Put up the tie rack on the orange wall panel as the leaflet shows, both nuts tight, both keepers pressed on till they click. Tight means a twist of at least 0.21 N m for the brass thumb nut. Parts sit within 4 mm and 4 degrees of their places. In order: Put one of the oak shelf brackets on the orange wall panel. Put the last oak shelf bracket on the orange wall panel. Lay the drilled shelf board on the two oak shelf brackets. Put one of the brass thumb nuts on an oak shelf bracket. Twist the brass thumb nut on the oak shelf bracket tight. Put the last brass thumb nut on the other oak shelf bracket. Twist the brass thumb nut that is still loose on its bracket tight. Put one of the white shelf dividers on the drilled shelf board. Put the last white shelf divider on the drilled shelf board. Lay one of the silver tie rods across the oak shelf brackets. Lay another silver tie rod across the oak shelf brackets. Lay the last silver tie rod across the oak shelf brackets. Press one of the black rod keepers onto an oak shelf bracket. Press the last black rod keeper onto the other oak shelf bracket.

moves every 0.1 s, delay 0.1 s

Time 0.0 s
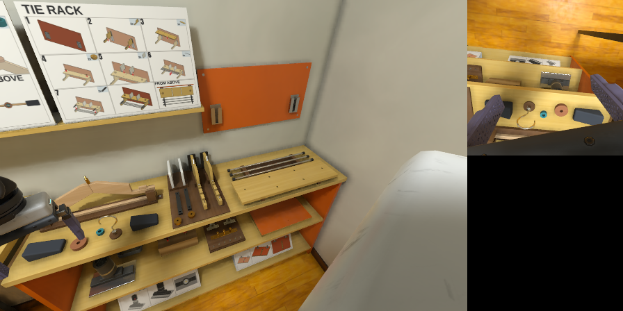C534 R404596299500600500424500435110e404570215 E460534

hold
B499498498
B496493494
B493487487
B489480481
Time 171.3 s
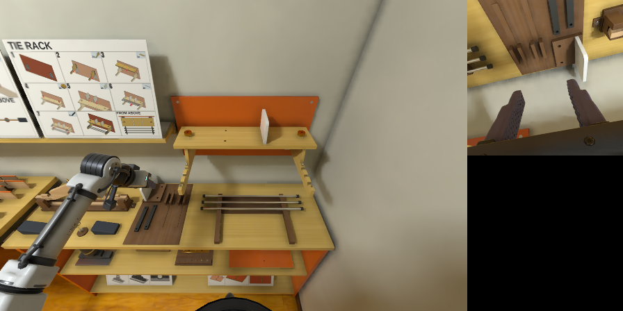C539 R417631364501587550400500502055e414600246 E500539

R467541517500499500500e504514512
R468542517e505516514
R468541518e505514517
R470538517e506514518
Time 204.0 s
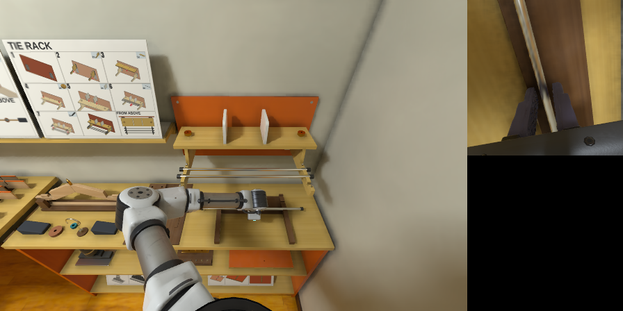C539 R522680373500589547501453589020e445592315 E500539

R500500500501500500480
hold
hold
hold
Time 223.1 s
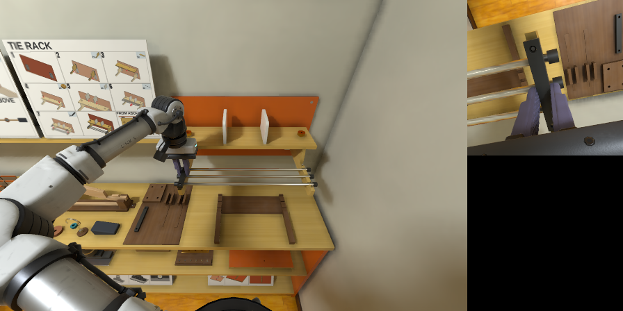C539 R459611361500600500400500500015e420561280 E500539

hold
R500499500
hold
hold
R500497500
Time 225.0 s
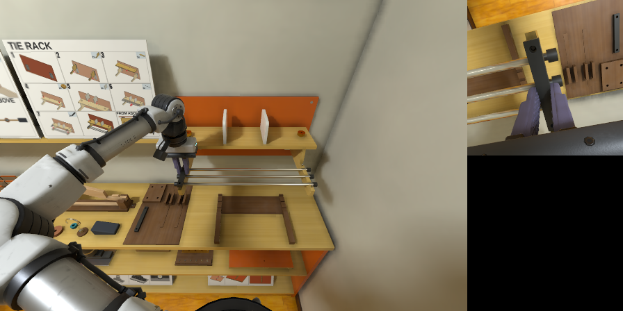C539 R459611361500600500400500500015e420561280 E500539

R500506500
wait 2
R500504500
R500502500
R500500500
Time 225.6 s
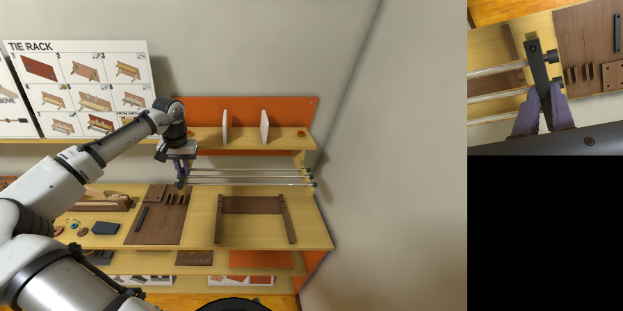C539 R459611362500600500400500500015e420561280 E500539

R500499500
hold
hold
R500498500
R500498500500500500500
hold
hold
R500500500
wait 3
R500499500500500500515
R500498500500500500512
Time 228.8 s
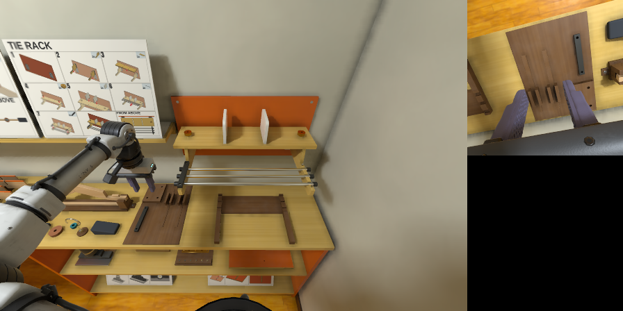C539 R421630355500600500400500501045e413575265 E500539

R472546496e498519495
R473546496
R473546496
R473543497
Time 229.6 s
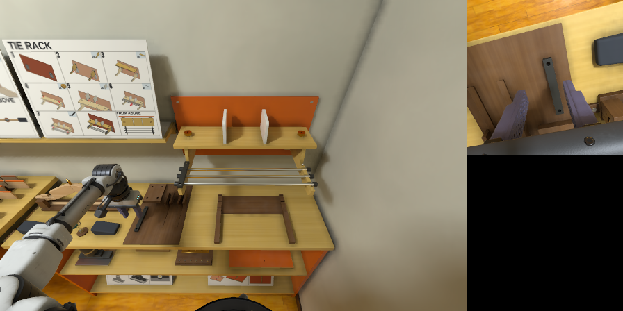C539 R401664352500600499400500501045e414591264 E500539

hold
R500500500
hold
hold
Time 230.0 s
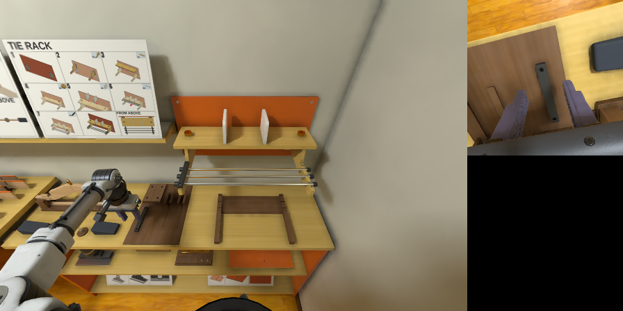C539 R400667352500600500400500501045e414592264 E500539

R501509511500500500487
R502518522
R503526527
R501527523500499500500
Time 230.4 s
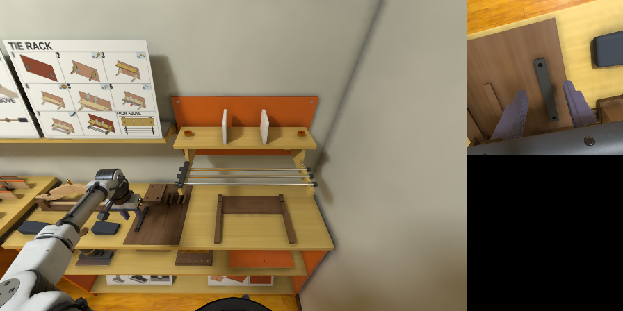C539 R400671357500600499400500502032e416595272 E500539

R501527514
R500524506e506509509
R500515501
hold
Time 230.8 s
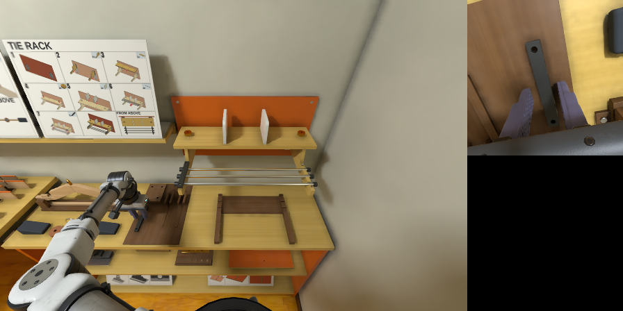C539 R401682362501600499400501501032e419600277 E500539

hold
R500500500
hold
R500500500500500500468
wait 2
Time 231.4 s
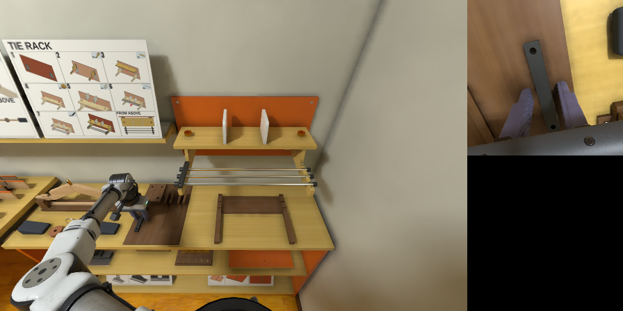C539 R401682362500600499400500501030e419600277 E500539

hold
hold
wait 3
R501487500
R502474499
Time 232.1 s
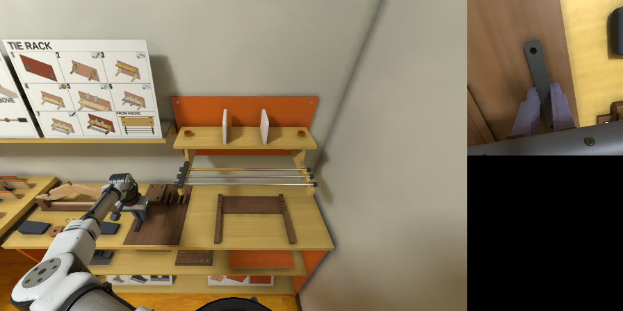C539 R401682362500600499400500501015e419599277 E500539

R506463498
R511460498
R519455497e493476489
R525452496e493472490
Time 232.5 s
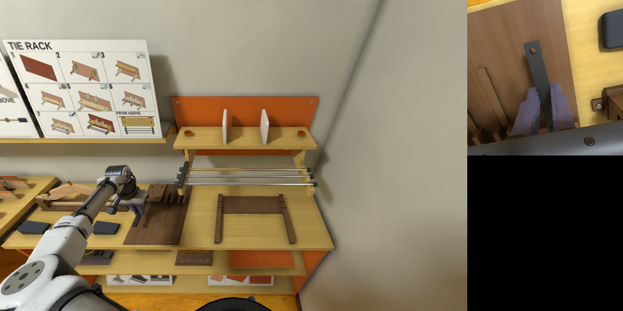C539 R404667362500600500400500501015e416592273 E500539

R528450495e494471489
R530451495
R529451495
R529451496
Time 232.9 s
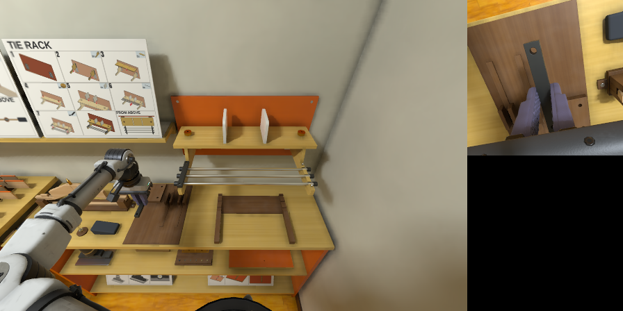C539 R415647360500600500400500501015e414581269 E500539

R529450496e500473498
R530450495
R530450495
R531453495
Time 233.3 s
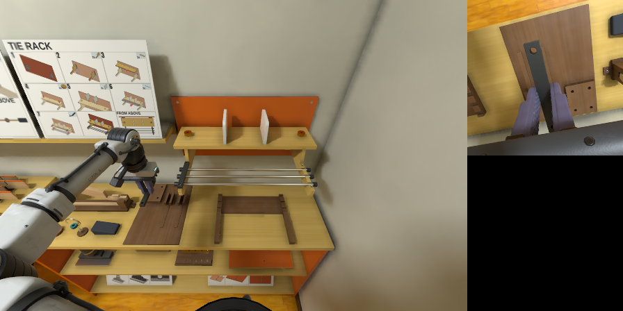C539 R426628358500600500400500500015e414571268 E500539

R534455496e504476503
R539459496e506474507
R544465496e507477510
R549472496e507483512
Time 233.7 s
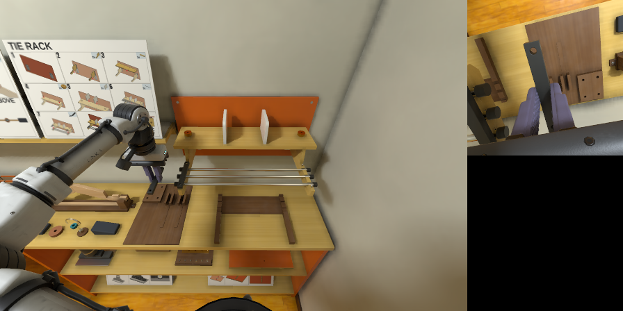C539 R441610356500600500400500500015e416562271 E500539

R553481496e508487515
R556488497e509489518
R557493498e511490522
R557497498e512492524
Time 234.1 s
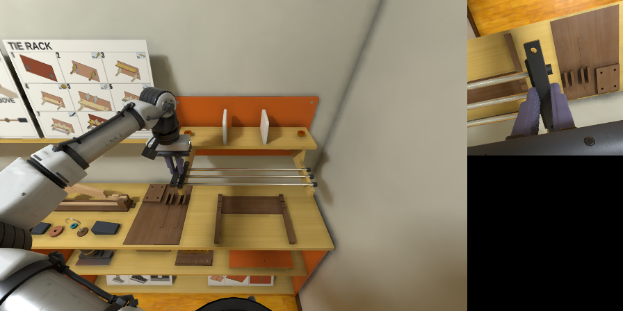C539 R462602355500600500400500500015e420556278 E500539

R557499498e514493527
R558499498e516493529
R558499498e519491530
R557499498
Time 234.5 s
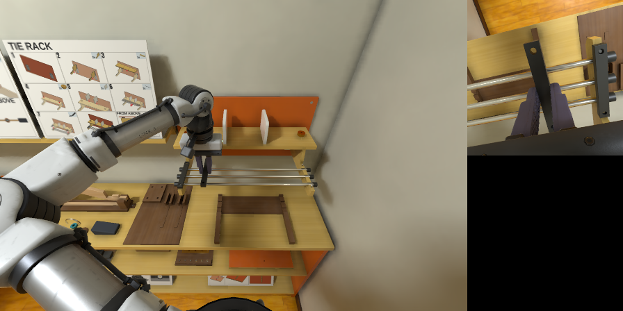C539 R485602354500600500400500500015e426553289 E500539

R557499497
R557499498e527492533
R558499498500500500500e530490532
R558499498e533490532
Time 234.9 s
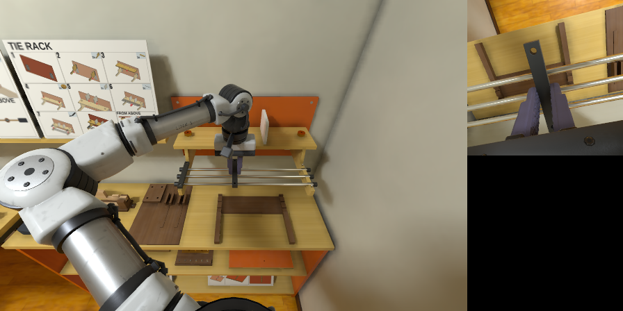C539 R508601353500600500400500500015e437550302 E500539

R557499497e535493531
R557498498e537493530
R557498498e540497530
R558498498e543508533
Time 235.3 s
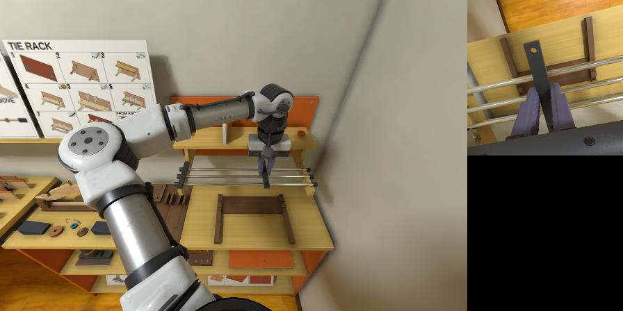C539 R531601352499600500400499500015e453547314 E500539

R557499498e544511531
R557499498e546505526
R556499498e547498520
R554498498e547497516
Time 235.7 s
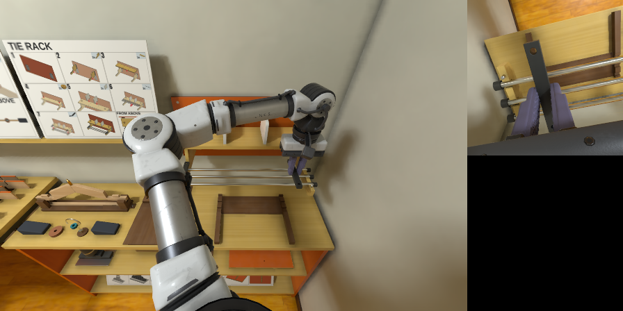C539 R554600351499600500400499500015e471549325 E500539

R544499498e539498511
R533499499
R518499499
hold
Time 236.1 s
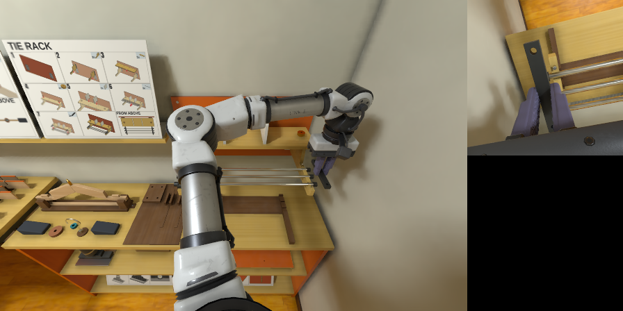C539 R571600351499600500400499500015e484548329 E500539

hold
hold
hold
R494505508
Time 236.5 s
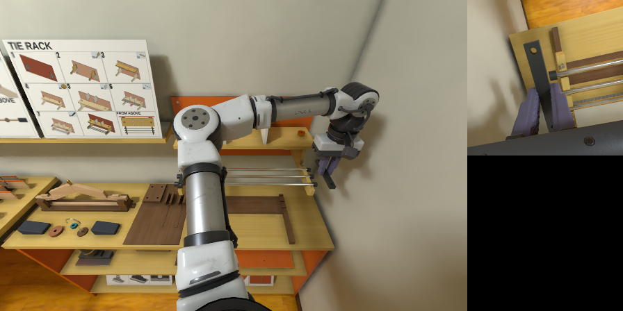C539 R572600351500600500400500500015e484548329 E500539

R487509516
R483512522
R484511522
R488513517
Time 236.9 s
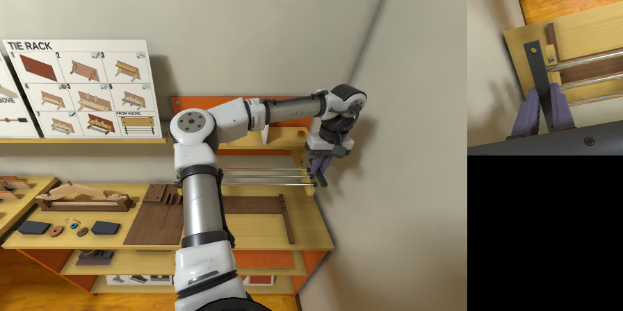C539 R567603357500600500400500500015e481552329 E500539

R492513510e494505500
R497513504e497503500
R499511501
R500509500
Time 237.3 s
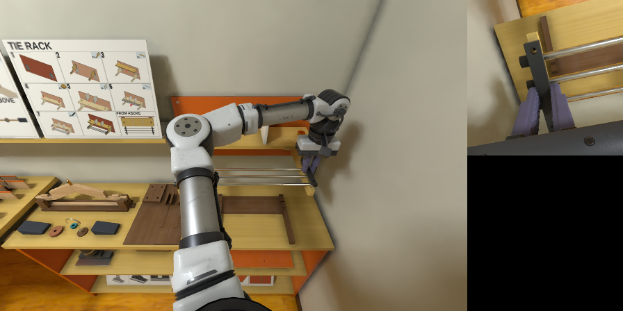C539 R564608361500600500400500500015e479554329 E500539

R500508500
R500508500
R500508500
hold
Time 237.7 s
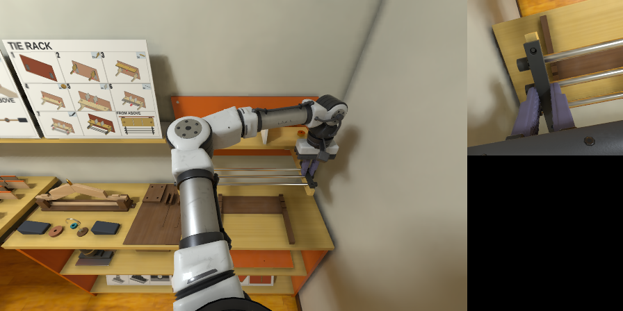C539 R564611361500600500400500500015e479555330 E500539

hold
R499504501
R499502501
R499501501
R499499501
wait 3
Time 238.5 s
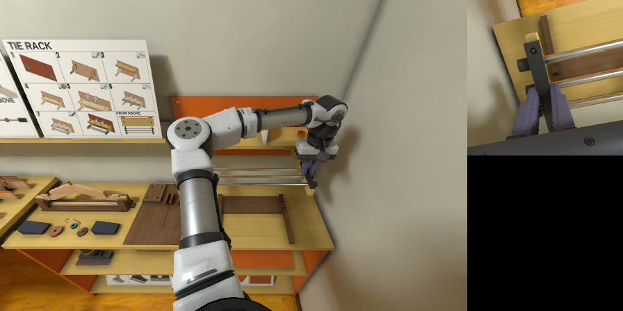C539 R564611360500600500400500500015e479555330 E500539

R500498501
hold
hold
R500500500
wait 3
R500499501500500500514
R499499501500500500512
hold
hold
R500499500
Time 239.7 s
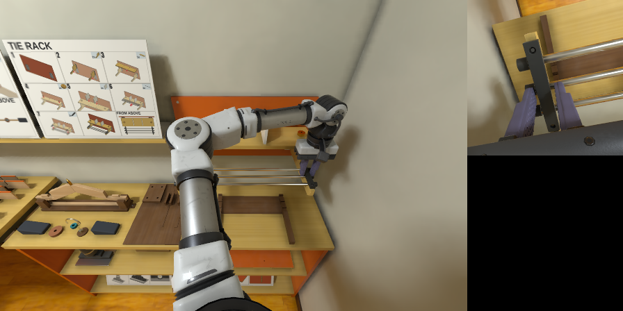C539 R564611361500600500400500500029e479555330 E500539

hold
hold
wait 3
R500490499500501500500
R500479496500501500533
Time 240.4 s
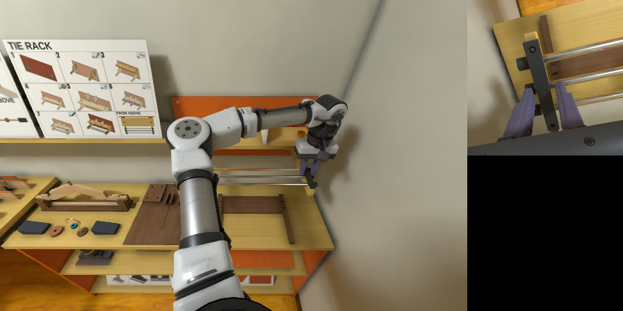C539 R564610361500600500400500500027e479555330 E500539

R498470486
R496470474e492481491
R494475464e487481489
R493481459e486483489
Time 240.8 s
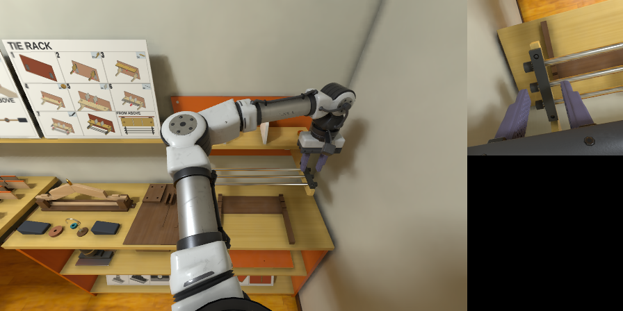C539 R563599354500600501400500501054e476548326 E500539

R492485458
R492486460
R494489467
R495492476
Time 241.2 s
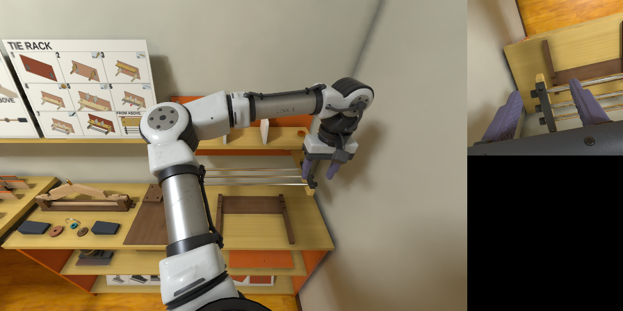C539 R560593338500600501400500501060e471544323 E500539

R498496487
hold
hold
hold
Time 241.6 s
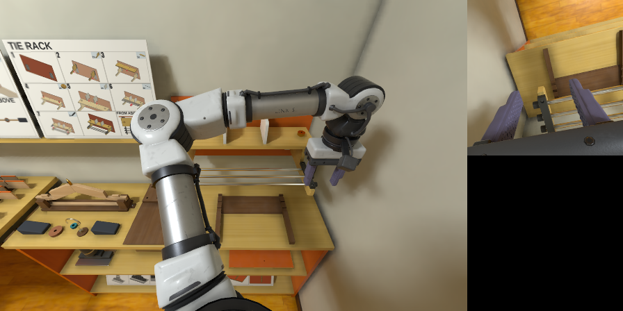C539 R559591333500600501400500501060e470543322 E500539

hold
hold
hold
hold
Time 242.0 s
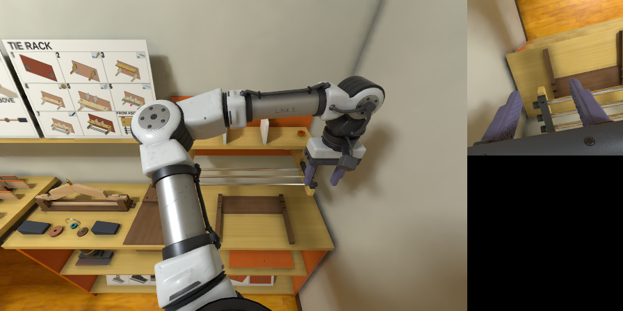C539 R559591333500600500400500501060e470543322 E500539

hold
hold
hold
hold
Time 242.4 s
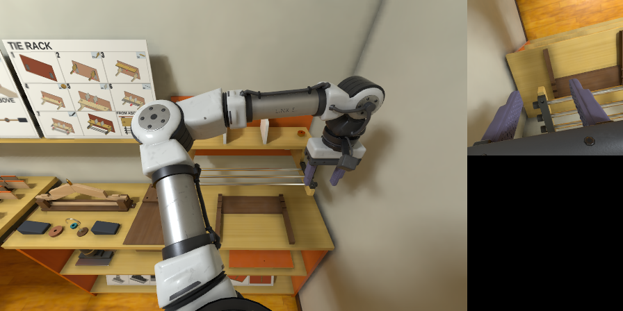C539 R559591333500600500400500501060e470543322 E500539

done
